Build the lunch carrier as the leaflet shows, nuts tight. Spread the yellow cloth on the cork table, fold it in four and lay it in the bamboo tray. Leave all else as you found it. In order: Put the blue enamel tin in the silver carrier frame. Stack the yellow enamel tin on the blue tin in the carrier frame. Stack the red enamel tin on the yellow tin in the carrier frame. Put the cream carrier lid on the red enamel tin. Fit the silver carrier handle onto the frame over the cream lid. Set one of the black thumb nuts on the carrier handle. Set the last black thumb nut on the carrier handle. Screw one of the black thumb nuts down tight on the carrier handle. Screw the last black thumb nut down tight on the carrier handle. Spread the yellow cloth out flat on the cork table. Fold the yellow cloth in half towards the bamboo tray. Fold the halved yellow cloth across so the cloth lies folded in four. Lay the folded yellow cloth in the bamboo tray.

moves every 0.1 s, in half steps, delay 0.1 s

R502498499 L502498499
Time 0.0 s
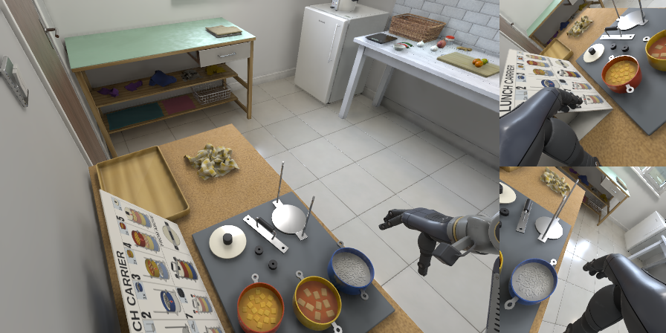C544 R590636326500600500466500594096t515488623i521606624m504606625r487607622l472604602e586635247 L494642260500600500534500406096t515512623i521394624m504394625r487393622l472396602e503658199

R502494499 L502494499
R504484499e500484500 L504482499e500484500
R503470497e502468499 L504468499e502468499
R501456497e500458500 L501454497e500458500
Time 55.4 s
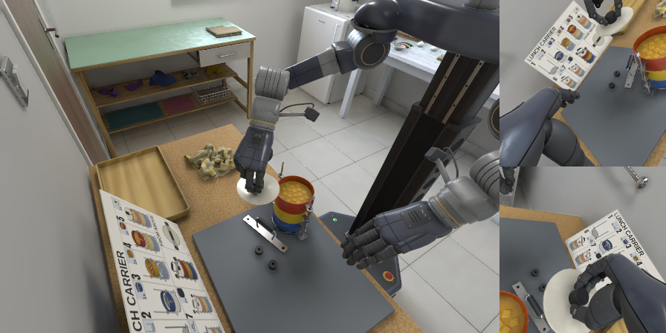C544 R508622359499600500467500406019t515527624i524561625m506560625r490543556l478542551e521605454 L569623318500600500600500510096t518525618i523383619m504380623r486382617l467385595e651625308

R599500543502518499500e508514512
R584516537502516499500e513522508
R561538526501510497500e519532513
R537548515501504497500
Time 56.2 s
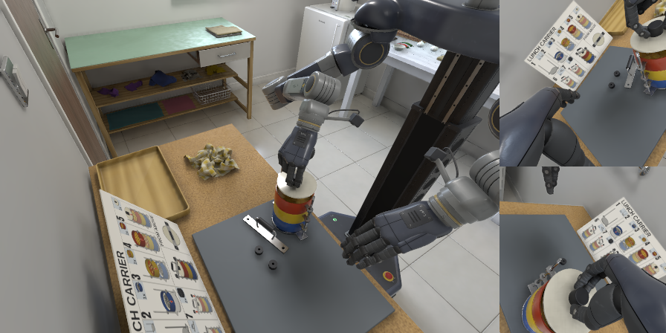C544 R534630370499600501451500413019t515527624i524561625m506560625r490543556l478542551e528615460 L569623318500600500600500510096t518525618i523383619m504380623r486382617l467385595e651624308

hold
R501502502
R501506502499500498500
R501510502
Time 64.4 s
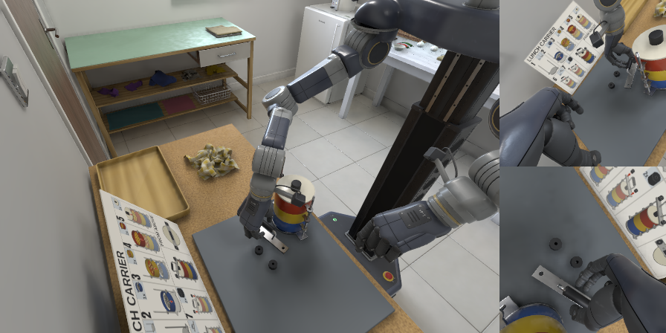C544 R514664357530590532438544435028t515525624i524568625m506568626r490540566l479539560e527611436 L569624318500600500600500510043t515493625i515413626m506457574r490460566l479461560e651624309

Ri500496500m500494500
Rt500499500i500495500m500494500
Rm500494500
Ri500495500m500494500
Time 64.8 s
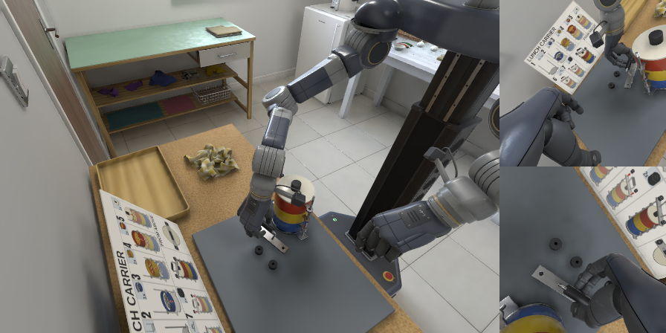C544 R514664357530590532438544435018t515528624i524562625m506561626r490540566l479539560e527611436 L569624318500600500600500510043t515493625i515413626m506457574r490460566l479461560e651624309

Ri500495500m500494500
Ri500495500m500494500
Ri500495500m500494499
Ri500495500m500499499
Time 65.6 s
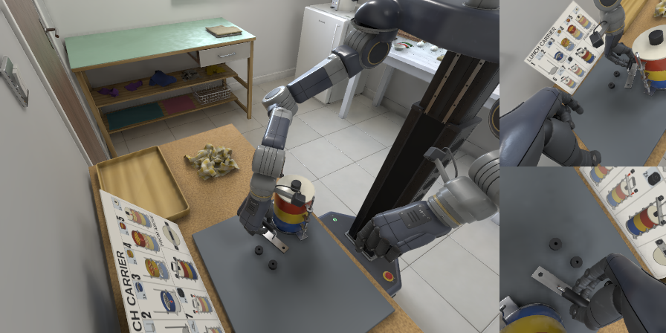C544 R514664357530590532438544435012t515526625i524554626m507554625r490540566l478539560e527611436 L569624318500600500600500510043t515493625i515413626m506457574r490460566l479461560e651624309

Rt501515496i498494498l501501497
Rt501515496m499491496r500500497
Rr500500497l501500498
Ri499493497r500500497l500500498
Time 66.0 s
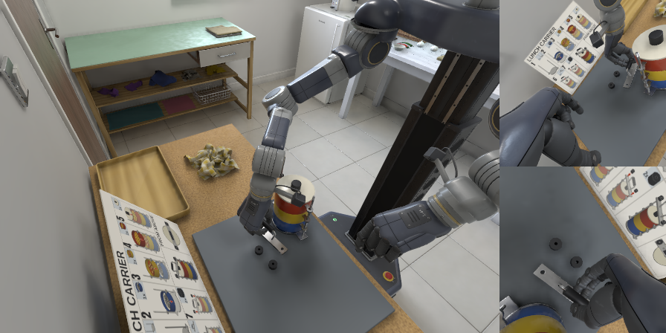C544 R514664357530590532438544435011t515528624i523554626m506553626r490540563l479540556e527611436 L569624318500600500600500510043t515493625i515413626m506457574r490460566l479461560e651624309

hold
Rr500500497l500500498
hold
R501492502r500501497l500501498
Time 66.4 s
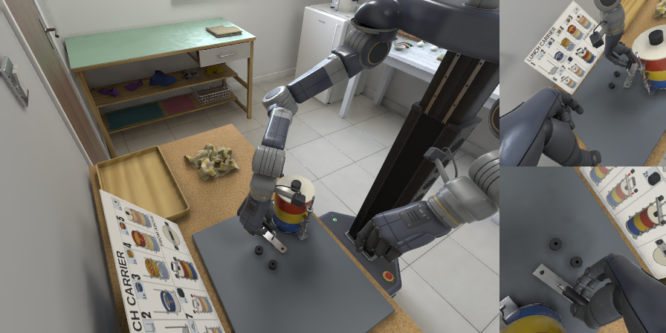C544 R514664357530590532438544435010t515528625i524554625m507553626r491540559l479540554e527611436 L569624318500600500600500510043t515493625i515413626m506457574r490460566l479461560e651624309

R501474502
R501454502
R501440502r499501499l500501499e484474495
R503432501500502500500e481468494
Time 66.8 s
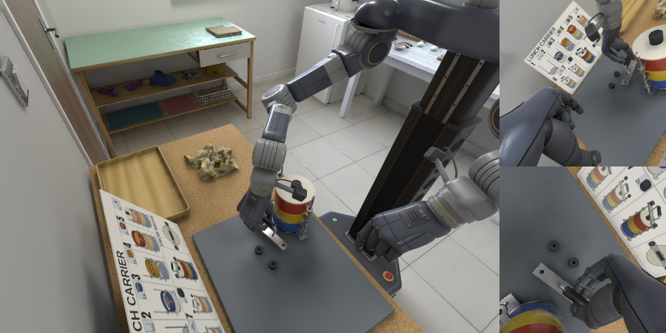C544 R514658357530590532438544435010t515528625i524554625m507553626r491541557l479541552e526610435 L569624318500600500600500510043t515493625i515413626m506457574r490460566l479461560e651624309

R501420502500508500500
R501410502500510500500i499494498r500501499l500500499
R501404502500512500500
R501400504502514499500
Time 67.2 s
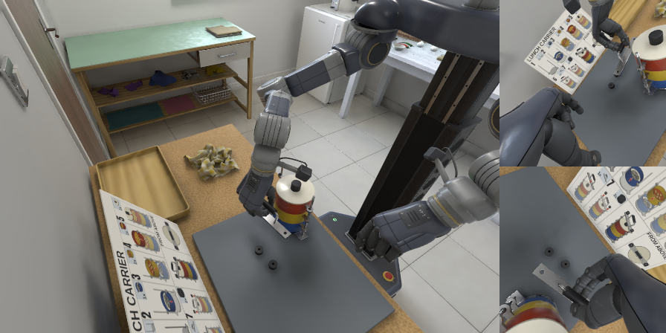C544 R514640356532590530434543438010t515528625i524554625m507553626r490542556l478542551e522603434 L569624318500600500600500510043t515493625i515413626m506457574r490460566l479461560e651625308

R501400504502514499500e483446482
R509402508500514500500e485446486
R520406516500516500500e482438502
R539422529500516500500e479436520
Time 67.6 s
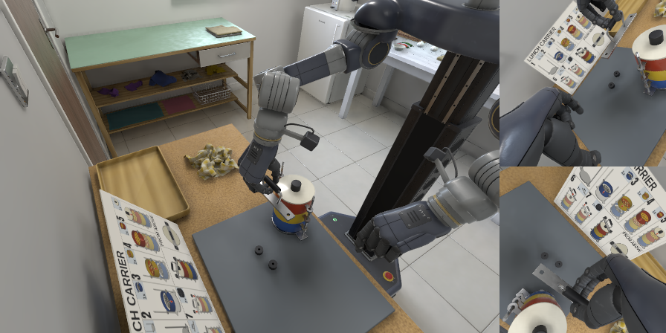C544 R515619357535590526428544446010t515528625i524554625m507553626r490542556l478541551e519592431 L569624318500600500600500510043t515493625i515413626m506457574r490460566l479461560e651625308

R560450545500516500500e479442539
R568478553499514498500e484452546
R563498548501512497500e487458549
R551510538501510497500e493464534
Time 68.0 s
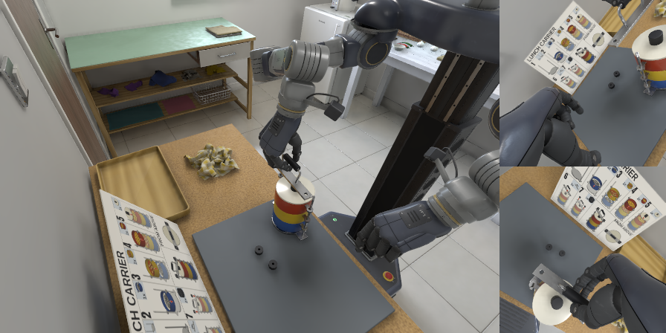C544 R528610366537590522422543455010t515528625i524554625m507553626r490542556l478541551e515580438 L569624318500600500600500510043t515493625i515413626m506457574r490460566l479461560e651625308

R530520521e496474525
R514522510e498482513
R506512504e499492509
hold
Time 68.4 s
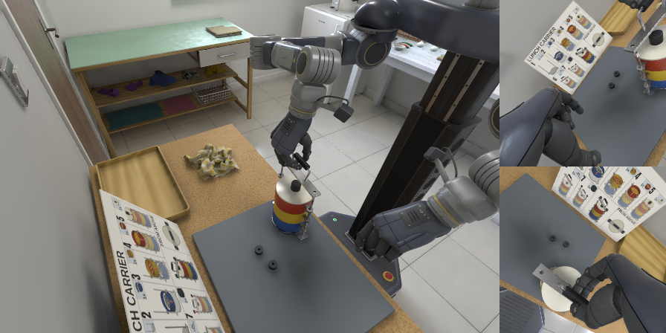C544 R534614370539590521421544458010t515528625i524554625m507553626r490542556l478541551e513574445 L569624318500600500600500510043t515493625i515413626m506457574r490460566l479461560e651625308

hold
hold
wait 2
R503504501501498502500
R502508499503494501500
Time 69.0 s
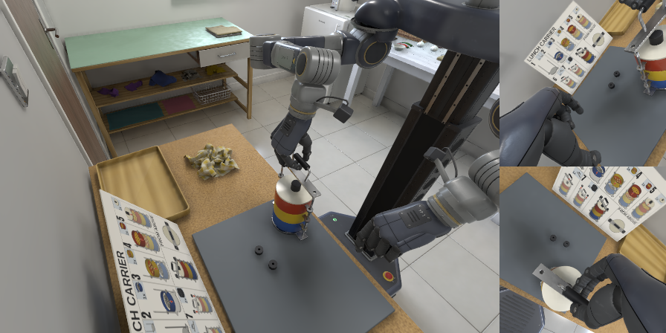C544 R534614370539590521421544457010t515528625i524554625m507553626r490542556l478541551e513573445 L569624318500600500600500510043t515493625i515413626m506457574r490460566l479461560e651624309

R502510499505492503500
R500510500505494503500
R500510500503496501500i498495498m499490495r500501500
R503510501
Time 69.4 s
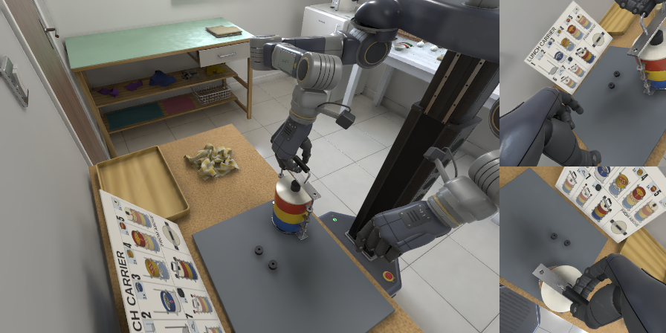C544 R533616370536590526422544455010t515528625i524554625m507553626r490542556l478541551e513574443 L569624318500600500600500510043t515493625i515413626m506457574r490460566l479461560e651624309

R503510503
R501510504
R501510502
R501510502
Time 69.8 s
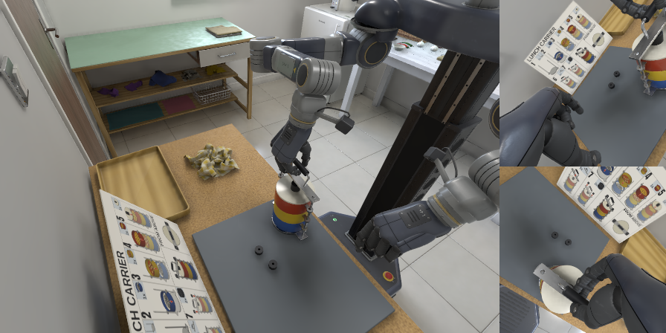C544 R534619370536589526423545455010t516528625i524554625m507553626r490543556l478541551e513575443 L569624318500600500600500510043t515493625i515413626m506457574r490460566l479461560e651624309

R501510502
R501508502
hold
hold
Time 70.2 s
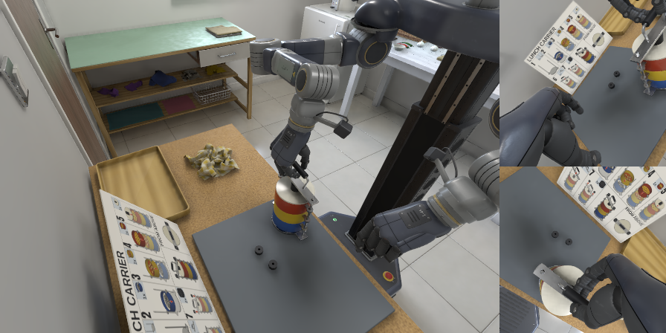C544 R533621370536589526423545455010t516528625i524554625m507553626r490543556l478541551e514577443 L569624318500600500600500510043t515493625i515413626m506457574r490460566l479461560e651624309

Rt500512497i499496499m498492496
Rt500505499i500499500m499497499
Rt500499500i500501500m500501500
Rt500498500i500502500m501502500
Rt500497500i500503500m501503500
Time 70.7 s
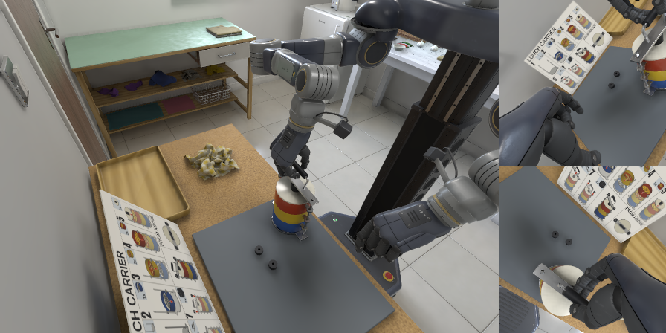C544 R533621370536589526423544455013t516526625i524555626m507554626r490543556l478541551e514577444 L569624318500600500600500510043t515493625i515413626m506457574r490460566l479461560e651624309

Rt500496500i500504500m501504500
Rt500491500i500514500m500516500r500498504l500499501
Rt500488500i500518500m499519500r500499504l501498505
Rt500493500m499517500r500497504l500499504
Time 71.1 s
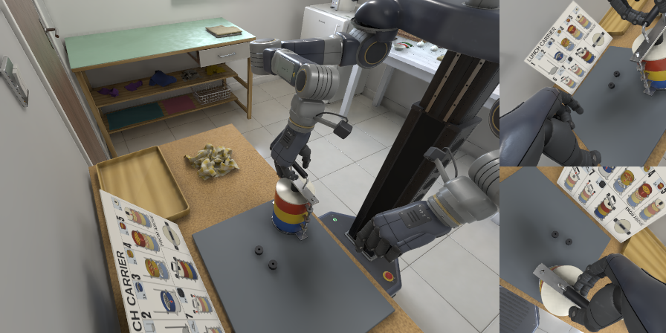C544 R533621370536589526423544455029t515520625i524564626m508564626r490542558l478541551e514577443 L569624318500600500600500510043t515493625i515413626m506457574r490460566l479461560e651624309

Rt500499500i500508500r500499505l500499503
Ri500503500r500499505l500500502
hold
Rl501500502
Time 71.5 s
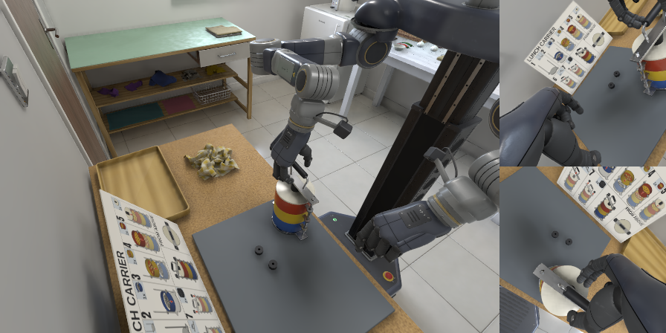C544 R533621370536589526423544455044t516517625i524576626m507577626r490540564l478539556e514577443 L569624318500600500600500510043t515493625i515413626m506457574r490460566l479461560e651624309

Rr500500502
Rm499500500l500500502
Rl500500502
hold
R501498502
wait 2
R501496502 L499500503500502500500
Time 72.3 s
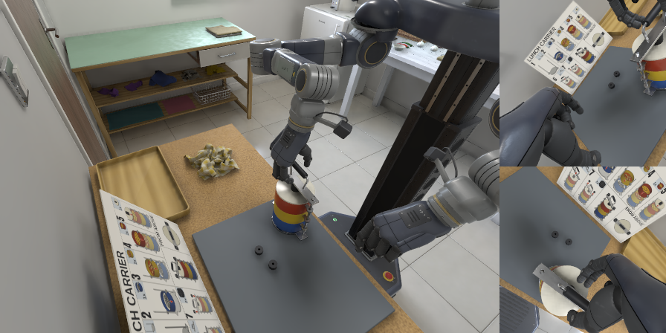C544 R533621370536589526423544455044t516517625i524576626m506577626r490540566l478539559e514576443 L569624318500600500600500510043t515493625i515413626m506457574r490460566l479461560e651624309

R498490501 L482510510500510500500
R495482497 L460520520500520500500
R492476494 L446528527500528500500
R488470496e499476496 L438532529499532503500
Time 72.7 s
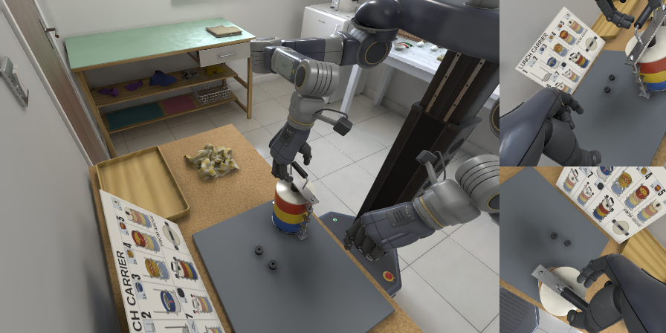C544 R533618369536589526423544455044t516517625i524576626m506577626r490540566l478539559e514576443 L563627321501600500600499499043t515493625i515413626m506457574r490460566l479461560e648624308

R485468513497496503500e498478518 L434536531499534503500
R485472537495494504500 L434536531500536500500
R479482562490488508500 L435534532500536500500
R470492580487484513500 L435534532501534502500
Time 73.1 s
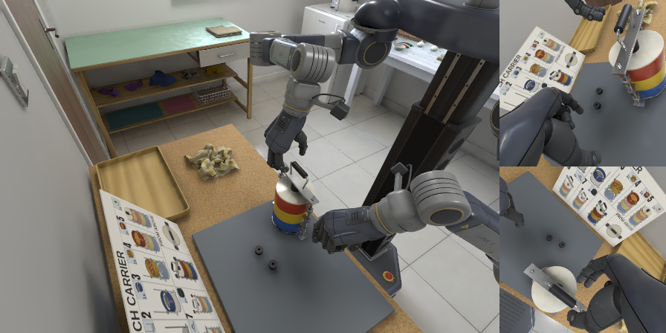C544 R529613372534591525423542452044t516517625i524576626m506577626r490540566l478539559e513572447 L550634326501600500597499476043t515493625i515413626m506457574r490460566l479461560e639623306

R465496590484482514500e516516623 L435534532501534502500
R465500596484480514500e531526629 L434534531499534503500
R464504599484480516500e547540634 L434534529499534503500
R461508598484480516500e564548628 L434534529501534502500
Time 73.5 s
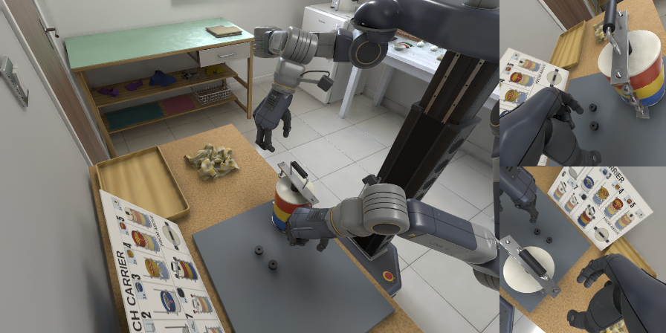C544 R520612393520596517428527436044t516517625i524576626m506577626r490540566l478539559e516576472 L534643334501600500586499449043t515493625i515413626m506457574r490460566l479461560e627620305

R461512598484480514500e583554620 L434534529501534502500
R463518597485480513500e597560611 L436534530501534502500
R465522596484480516500e609564592 L442536528501534502500
R467524591484480516500 L448538522501532502500
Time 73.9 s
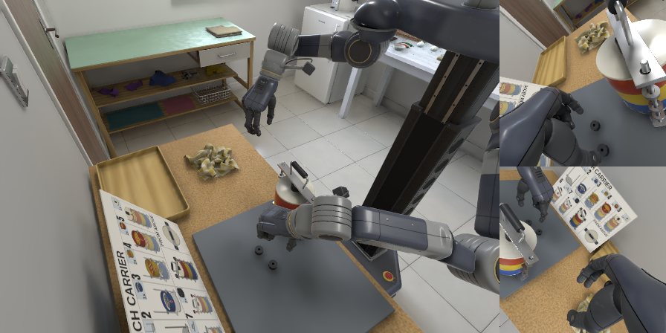C544 R511616413507599507436510424044t516517625i524576626m506577626r490540566l478539559e534588499 L519651340500600500570500428043t515493625i515413626m506457574r490460566l479461560e611615307

R475530570489484512500 L457544517501524502500
R483536544496492506500 L468552513500514500500
R494526519499496503500 L485550505
L498540501
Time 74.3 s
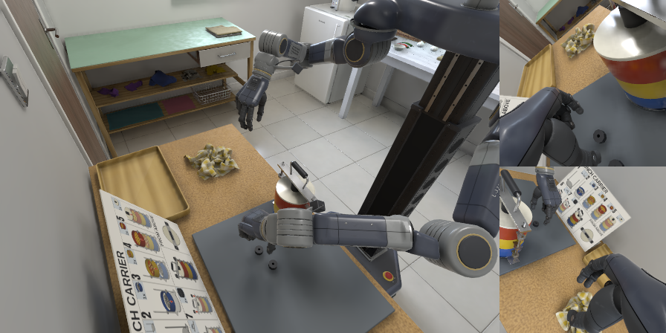C544 R505622426500600500443500418044t516517625i524576626m506577626r490540566l478539559e554601510 L511660344501600500558500419043t515493625i515413626m506457574r490460566l479461560e599613313

L504524499
L504508499499500503500
hold
hold
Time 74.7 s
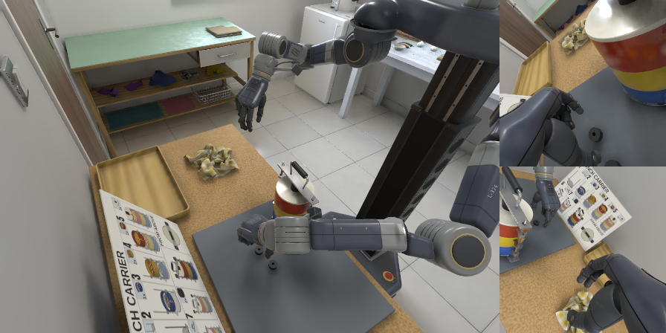C544 R505623426500600500444500417044t516517625i524576626m506577626r490540566l478539559e555602511 L510666344500600500558500418043t515493625i515413626m506457574r490460566l479461560e599615314

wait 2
L504498499
R503500497 L503498497
L503498497
hold
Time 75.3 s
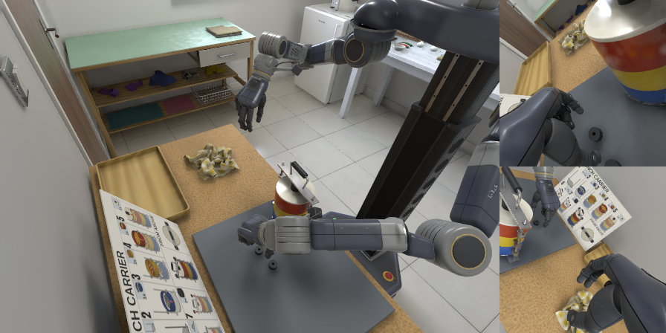C544 R505623426500600500444500417044t516517625i524576626m506577626r490540566l478539559e555602510 L510666344500600500558500418043t515493625i515413626m506457574r490460566l479461560e599615314

hold
L503508501t500499500i500503500
L503518501t500497500i500504500e498498501
L504522501i500504500
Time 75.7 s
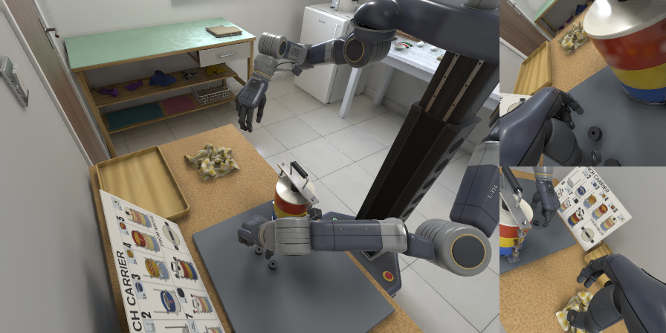C544 R505623426500600500444500417044t516517625i524576626m506577626r490540566l478539559e555602510 L510667344500600500558500418042t515493625i515415626m506457574r490460566l479461560e599615314

L504518499t500497500i500504500
L502518499i500505500
L502514499t500498500
L502512499t500497500i500505500
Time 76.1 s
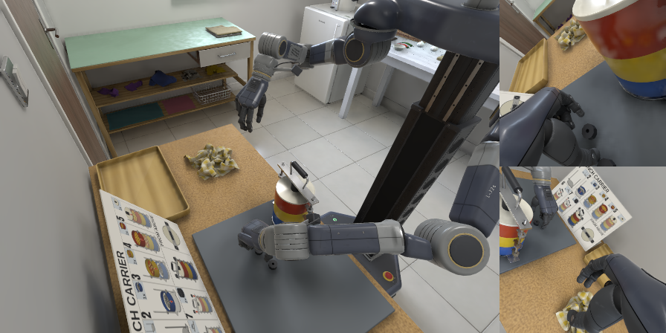C544 R505623426500600500444500417044t516517625i524576626m506577626r490540566l478539559e555602510 L510671343500600500558500418036t515490625i515420626m506457574r490460566l479461560e599615315

L502512499i500505500
L503508501t500497500i500505500
Lt500496500i500506500
Lt500496500i500506500
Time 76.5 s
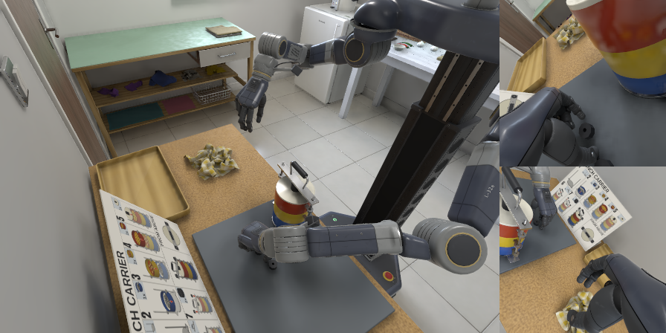C544 R505623426500600500444500417044t516517625i524576626m506577626r490540566l478539559e555602510 L510673344500600500558500418031t515487625i515425626m506457574r490460566l479461560e599616316

Lt500495500i500506500
Lt500495500i500506500
Lt500495500i500507500
Lt500495500i500507500
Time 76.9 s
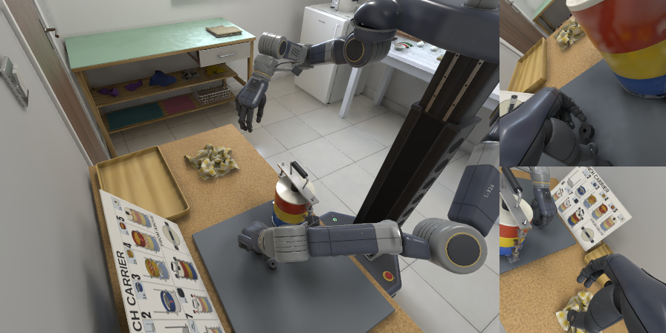C544 R505623426500600500444500417044t516517625i524576626m506577626r490540566l478539559e555602510 L510673344500600500558500418023t515481625i515430626m506457574r490460566l479461560e599616316

Lt500494499i501508499
Lt500494499i501508499
Lt500495500i501507500
Li500505500
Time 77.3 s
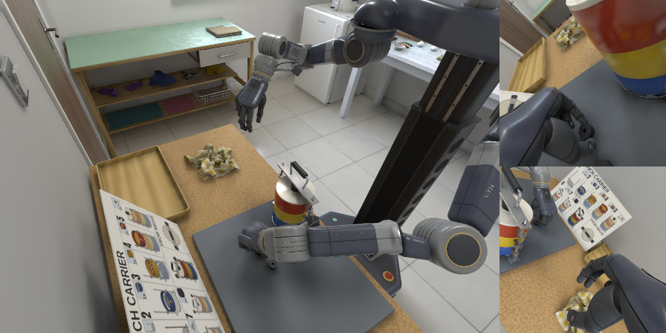C544 R505624426500600500444500417044t516517625i524576626m506577626r490540566l478539559e555602510 L510673344500600500558500418014t515475624i516437625m506457574r490460566l479461560e599616316

Lt499500500i500502499
Lt500495498i501506497m500500499r500500499l500500499
Lt501490497i502510496m500500497r500500497l500500497
Lt501487497i502512496l501500497
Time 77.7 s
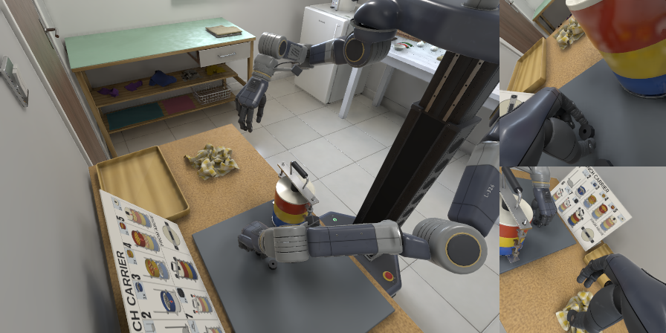C544 R505624426500600500444500417044t516517625i524576626m506577626r490540566l478539559e555602510 L510673344500600500558500418011t515474624i516440625m506456574r490460565l479461559e599616316

Lm500500497r500500497
L502494499m500500497r500500497l501499497
L504478499m500500497
L502456499m500500497r500500497
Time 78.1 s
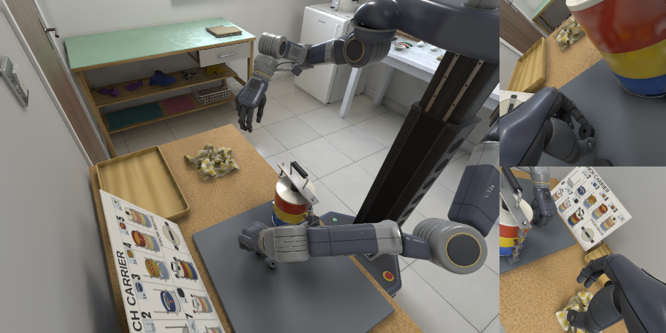C544 R505624426500600500444500417044t516517625i524576626m506577626r490540566l478539559e555602510 L510673344500600500558500418010t515473624i516441625m506456570r490460562l479460556e599616316

L503440503500498500500m500500497r500500497l500500498
L505432509500492500500
L509430514500480500500m500500497r500499497l500500498
L511428520500470500500e516490478
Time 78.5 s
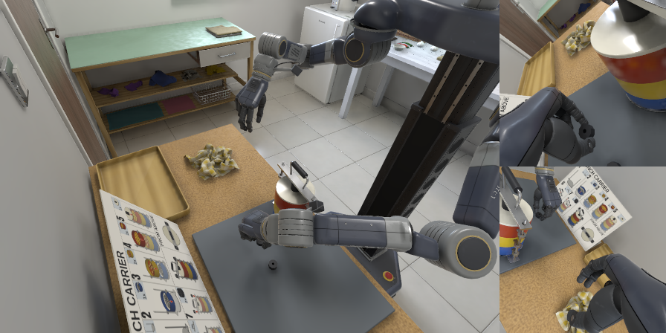C544 R505623426500600500444500417044t516517625i524576626m506577626r490540566l478539559e555602510 L511660345500600500561500421010t515473624i516441625m507456567r490460559l479460553e600614313

L510428522500466500500m500500497l500499498e514486478
L510426524500464500500
L513426525502464499500m500499498r499499499
L513426525502464499500
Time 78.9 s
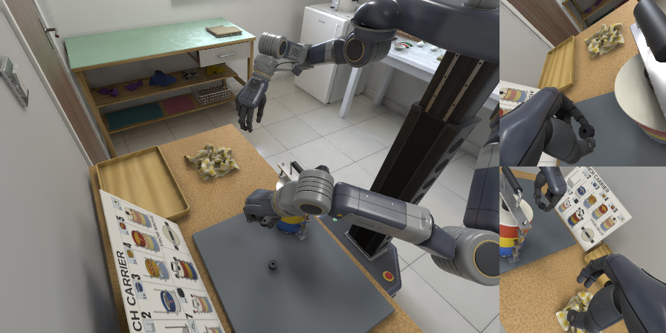C544 R505623426500600500444500417044t516517625i524576626m506577626r490540566l478539559e555602510 L512646349500600499578500437010t515473624i516441625m507456564r491459557l478459551e603612309

L511426526500464500500
L511428526500464500500t502488497r500498499l500499500
L513428525500464500500e475468496
L514432529500464500500
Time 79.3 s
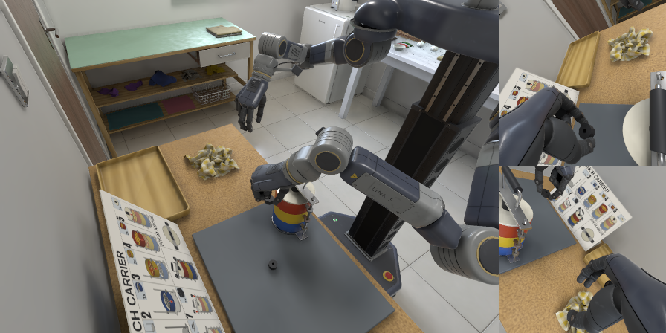C544 R505623426500600500444500417044t516517625i524576626m506577626r490540566l478539559e555602510 L514630355500600500592500460011t515473624i516441625m507455563r490458556l478459551e601608307

L513440533500466500500
L515448539502466499500
L520458546502464499500
L522468554500464500500
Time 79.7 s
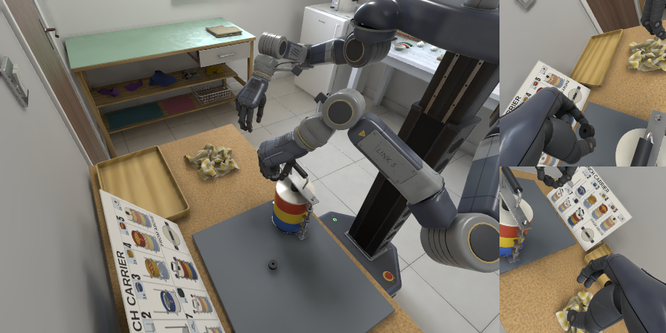C544 R505623426500600500444500417044t516517625i524576626m506577626r490540566l478539559e555602510 L517616363500600500599500488011t516473624i516440625m507455563r490457556l478458551e594601309

L525480561500464500500
L529490566500464500500e453480548
L529498566500464500500e455482553
L525508561500468500500
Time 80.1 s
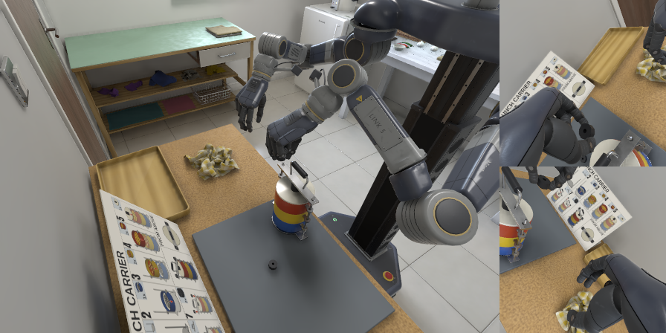C544 R505623426500600500444500417044t516517625i524576626m506577626r490540566l478539559e555602510 L522612377500600500599500515011t516473624i516440625m507455563r490457556l478458551e584597317

L521522550500476500500
L516534535500486500500
L510536516500494500500
L505530503
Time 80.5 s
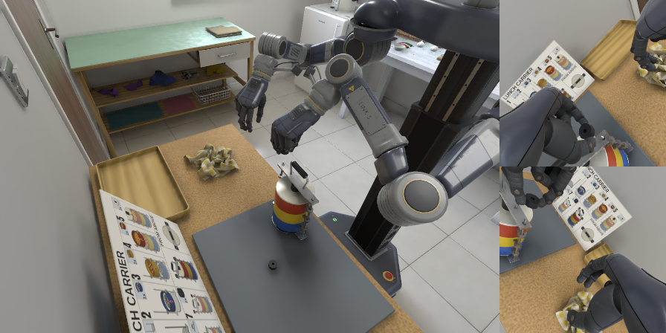C544 R505624426500600500444500417044t516517625i524576626m506577626r490540566l478539559e555602510 L526618387499600500595501531011t516473624i516440625m507455563r490457556l478458551e578597327

L504516499
hold
hold
hold
L502502499
